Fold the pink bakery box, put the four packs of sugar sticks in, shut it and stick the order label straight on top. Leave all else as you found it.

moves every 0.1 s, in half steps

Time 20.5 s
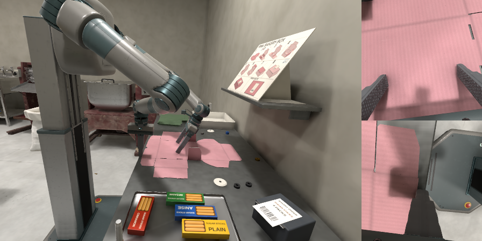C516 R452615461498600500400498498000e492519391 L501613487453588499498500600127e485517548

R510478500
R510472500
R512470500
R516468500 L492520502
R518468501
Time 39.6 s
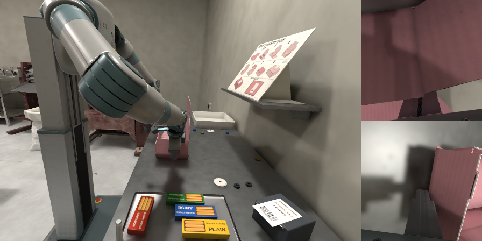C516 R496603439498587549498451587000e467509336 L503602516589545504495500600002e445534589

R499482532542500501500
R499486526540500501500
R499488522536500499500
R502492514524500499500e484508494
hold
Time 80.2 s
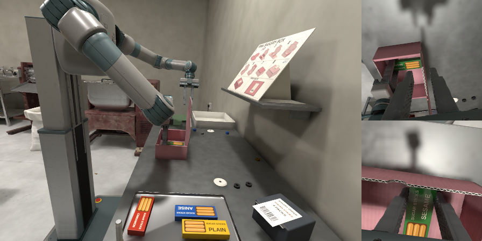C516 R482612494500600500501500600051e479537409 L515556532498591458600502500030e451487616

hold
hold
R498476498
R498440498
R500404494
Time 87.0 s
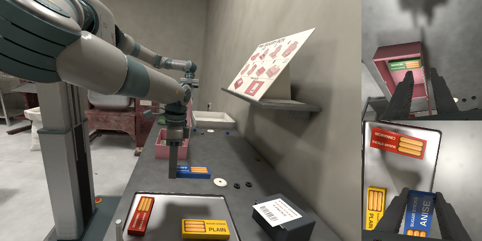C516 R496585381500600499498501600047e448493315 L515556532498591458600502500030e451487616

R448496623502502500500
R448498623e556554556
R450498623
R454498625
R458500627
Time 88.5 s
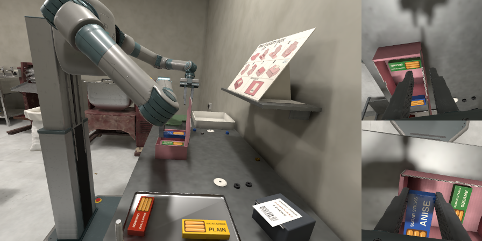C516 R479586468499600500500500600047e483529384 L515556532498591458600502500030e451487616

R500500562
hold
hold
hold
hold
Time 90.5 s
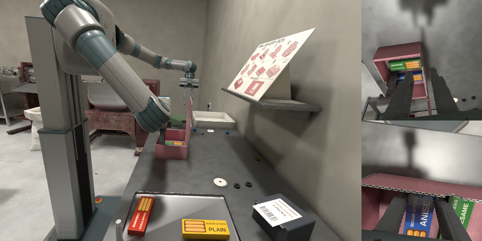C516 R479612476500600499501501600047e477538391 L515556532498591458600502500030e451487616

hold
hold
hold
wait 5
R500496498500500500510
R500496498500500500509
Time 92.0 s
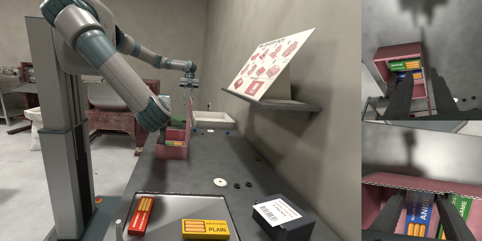C516 R479607476500600500501500600056e477537391 L515556532498591458600502500030e451487616

R498388490e538460495
R497388472500490500500
R496402442500480500500
R495428414500468500500
R495458392500462500500
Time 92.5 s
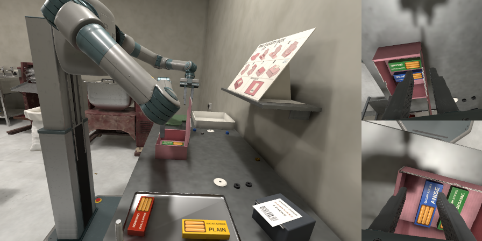C516 R479586467501600500489500599056e484528383 L515556532498591458600502500030e451487616

R495484384498458502500
R494496380498456502500e485450384
R494498382498456500500e477446383
R494498382500456500500e469442383
R494500382500458500500
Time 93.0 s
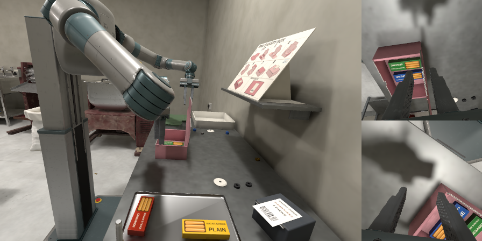C516 R478584438501600500453500588056e480516356 L515556532498591458600502500030e451487616

R496500382500458500500
R496498382500458500500
R494498382498456500500
R494498382498456500500
R494500382498456500500
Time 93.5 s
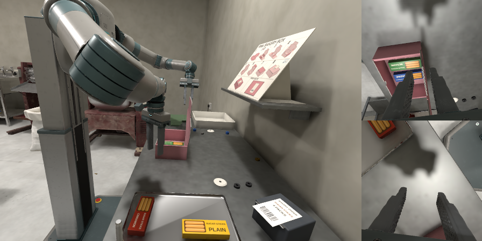C516 R477584411501600500426501567056e466502331 L515556532498591458600502500030e451487616

R496498382500456500500
R494498382500456500500e420426422
R496498382500458500500
R496498382500458500500
R495500384498456500500
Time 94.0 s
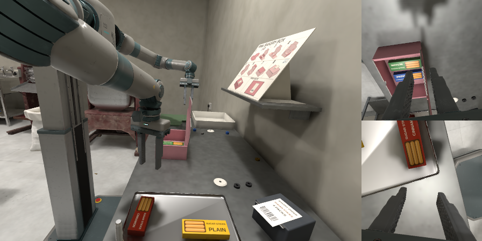C516 R477584384501600501408500539056e447486312 L515556532498591458600502500030e451487616

R493502384498456500500
R493516388498458500500
R495540396500462500500
R496564420500470500500
R497578450500480500500
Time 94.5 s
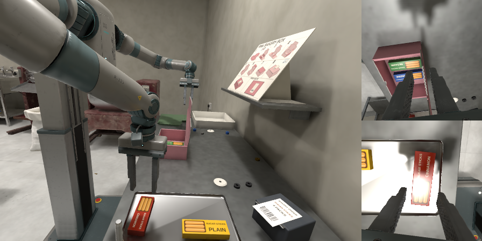C516 R476593361500600501401500510056e431478305 L514556532498591458600502500030e451487616

R497568478
R498540494
hold
hold
hold
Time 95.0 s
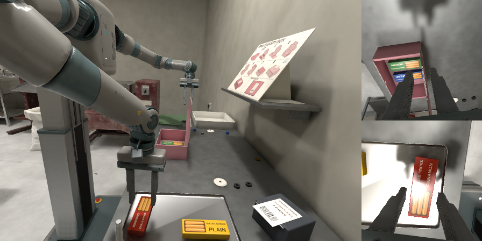C516 R476600359500600501400500508056e433481306 L515556532498591458600502500030e451487616

hold
R498498500
hold
R498498502
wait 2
R498526502
R496552504498498500500e530526515
R496564504
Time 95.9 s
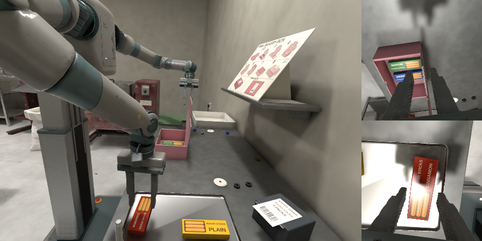C516 R475604360500600500400500507056e435483307 L514556532498591458600502500030e451487616

R500554502
R498534500
hold
R496502500
hold
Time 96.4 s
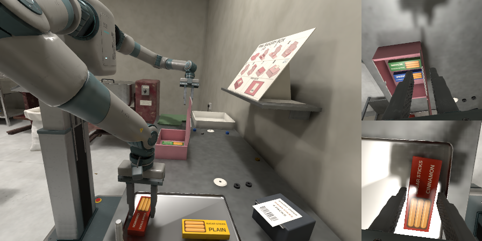C516 R475612360500600500400500507056e438487309 L515556532498591458600502500030e451487616

hold
R500498500500500500495
hold
R500498500500500500495
hold
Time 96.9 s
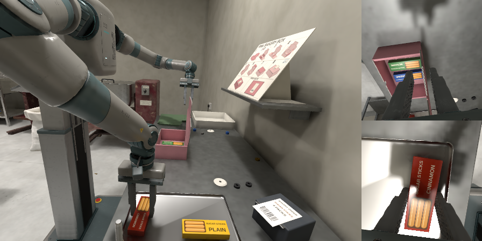C516 R476612360500600500400500507047e438487309 L515556532498591458600502500030e451487616

R498498502500500498495
hold
R498492500
R498460500
R500420502
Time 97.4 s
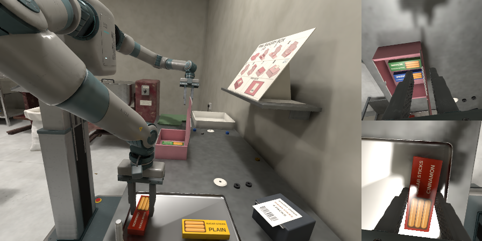C516 R476611360501600500400501507047e437486309 L515556532498591458600502500030e451487616

R500390516500506500500
R501380534500512502500
R506398566500520502500
R513424598500530502500
R516458621500538500500e585538539
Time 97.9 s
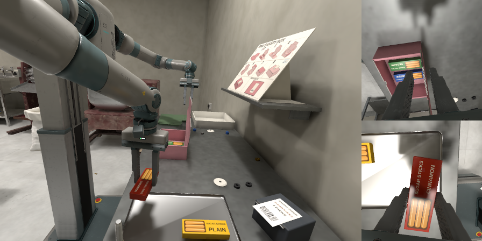C516 R477588367501600500401501516047e436480307 L514555532498591458600502500030e451487616

R516482631500540500500e602552553
R516496633500542500500
R516502635502542500500
R514502636502544500500
R516502637502544500500
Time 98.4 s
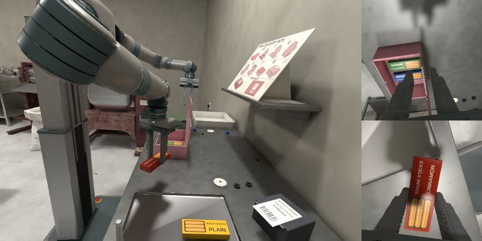C516 R481585400500600500413500550047e459494322 L515556532498591458600502500030e451487616

R516502635500542500500
R516502635500542500500e587564613
R516502635500542498500e579560616
R518500635502544498500e568556620
R516502633502544498500e560552624
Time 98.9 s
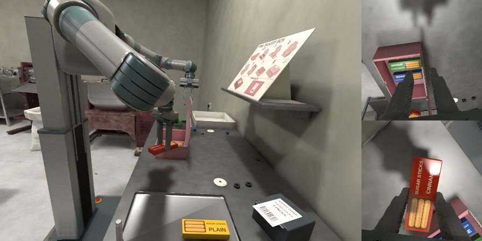C516 R486586431500600499435501576047e478509348 L515556532498591458600502500030e451487616

R516502633502544500500e552550628
R516502633502542500500
R516502633500542500500
R516500633500542498500
R516500633500542498500
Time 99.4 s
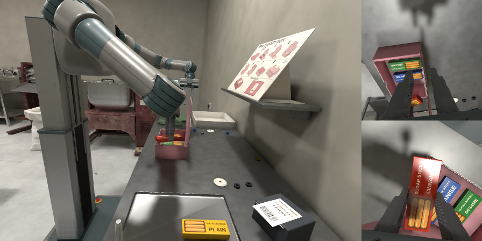C516 R490587462500600499464501593047e488520378 L515556532498591458600502500030e451487616

R516500633502542498500
R516502629502542498500e506520630
R514500618502538498500e502514618
R513500600502534498500e499508602
R508500562
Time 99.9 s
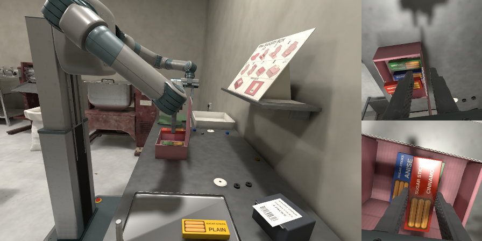C516 R493588488500600499493501600047e489525406 L515556532498591458600502500030e451487616

R503498526502510500500
hold
hold
hold
hold
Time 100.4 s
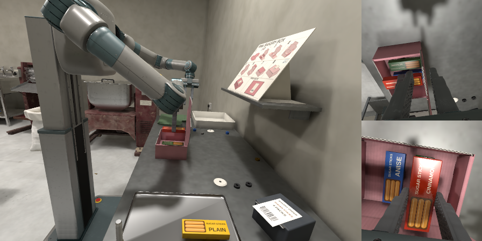C516 R494588494500600500500500600047e489525409 L515556532498591458600502499030e451487616

hold
R500526498500500498500
R500554496
R500578494500502498500
R500578496
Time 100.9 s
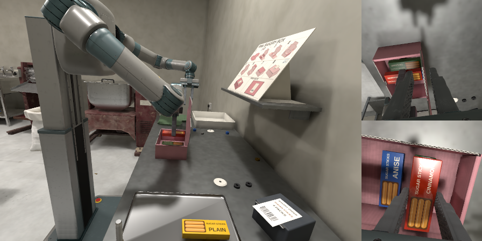C516 R494594494500600500500500600047e487529409 L515556532498591458600502500030e451487616

R498566496
R498548498
R498526498
hold
hold
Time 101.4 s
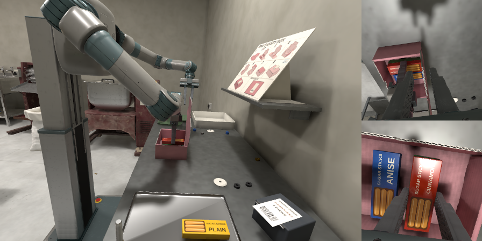C516 R495607494500600500500500600047e483533410 L515556532498591458600502500030e451487616

hold
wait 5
R498496498500500500510
R498496498500500500509
hold
hold
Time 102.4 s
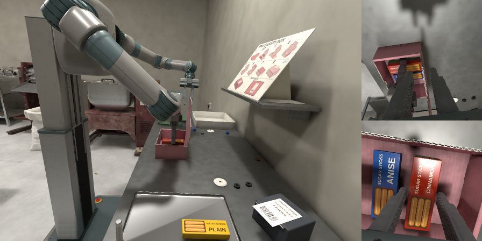C516 R495606494500600500501500600056e483533410 L515556532498591458600502500030e451487616

R498478498
R498442496e522474499
R498408484
R497392464
R496406432
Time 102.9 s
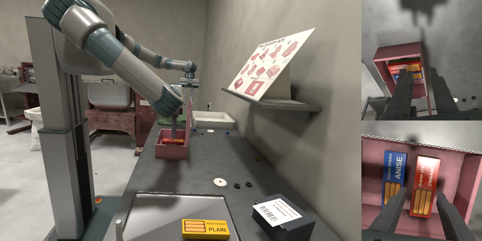C516 R495593491501600500501500600056e488528406 L515556532498591458600502500030e451487616

R493436400
R492466376
R492486366e490482376
R492496366498498502500
R492500366
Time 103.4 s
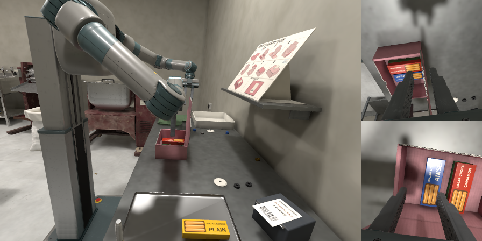C516 R494584465501600500500500600056e487523381 L515556532498591458600502500030e451487616

R494500368
R498498366
R504498366
R510498366500500500500e452454381
R518500366e449448386
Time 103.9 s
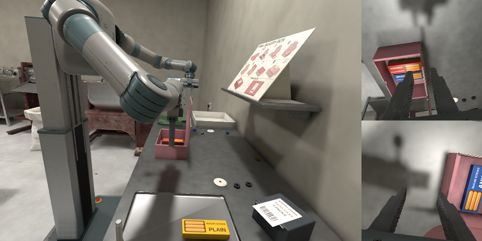C516 R494584435500600500500500600056e477517352 L515556532498591458600502500030e451487616

R524500369
R530498371
R536498373
R542498373
R546498375
